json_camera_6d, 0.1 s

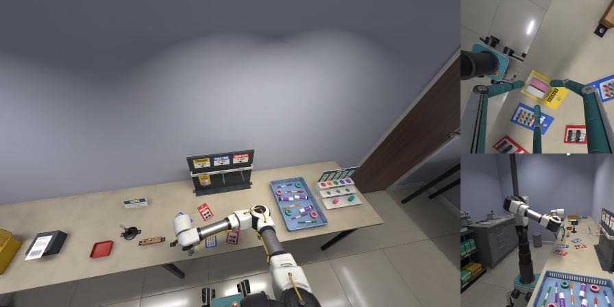R -217 529 961, 0 69 72, -12 -72 69, 64, tips 0 -39 199, 34 19 200, -33 19 199. Base. Camera 1100, 0 -69 -72
{"arm": {"position": [-0.217, 0.529, 0.961], "rotation": [-0.993, 0.086, -0.080, -0.117, -0.715, 0.689], "gripper": 0.064, "thumb": [0.000, -0.039, 0.199], "index": [0.034, 0.019, 0.200], "middle": [-0.033, 0.019, 0.199]}, "base": [0.000, 0.000, 0.000]}

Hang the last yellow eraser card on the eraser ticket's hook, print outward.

{"arm": {"position": [-0.216, 0.545, 0.978], "rotation": [-0.993, 0.086, -0.080, -0.118, -0.716, 0.688], "gripper": 0.065, "thumb": [0.000, -0.038, 0.199], "index": [0.034, 0.019, 0.200], "middle": [-0.034, 0.020, 0.200]}, "base": [0.000, 0.000, 0.000]}
